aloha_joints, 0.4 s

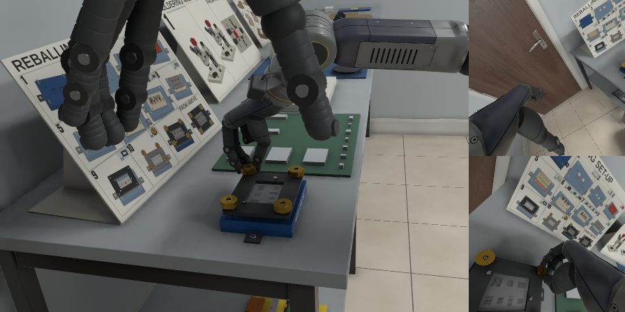R joints -11 5 -3 92 -21 -66 35, 485 -163 48, 0 -1 -100, 95 -31 0, 0, tips 8 38 122, 24 60 126, 6 47 121, -10 41 57, -21 40 52. L joints -36 76 81 135 -47 -107 -85, 362 288 303, 0 0 -100, -100 0 0, 96, tips 15 12 123, 21 -106 124, 4 -106 125, -13 -107 122, -28 -104 102. Torso joints 640. Base. Camera 272 521 390, 30 -86 -41, -95 -29 -9
[-0.636, 1.319, 1.406, 2.359, -0.829, -1.875, -1.487, 1.00, 0.015, 0.012, 0.123, 0.021, -0.106, 0.124, 0.004, -0.106, 0.125, -0.013, -0.107, 0.122, -0.028, -0.104, 0.102, -0.186, 0.079, -0.059, 1.614, -0.367, -1.154, 0.619, 0.00, 0.008, 0.038, 0.122, 0.024, 0.060, 0.126, 0.006, 0.047, 0.121, -0.010, 0.041, 0.057, -0.021, 0.040, 0.052, 0.640, 0.000, 0.000, 0.000]

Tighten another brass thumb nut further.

[-0.633, 1.319, 1.407, 2.357, -0.828, -1.875, -1.488, 1.00, 0.015, 0.012, 0.123, 0.021, -0.106, 0.124, 0.004, -0.106, 0.125, -0.013, -0.107, 0.122, -0.028, -0.104, 0.102, -0.192, 0.085, -0.065, 1.612, -0.362, -1.159, 0.621, 0.09, 0.008, 0.034, 0.122, 0.025, 0.065, 0.126, 0.007, 0.053, 0.121, -0.010, 0.041, 0.058, -0.021, 0.040, 0.053, 0.640, 0.000, 0.000, 0.000]
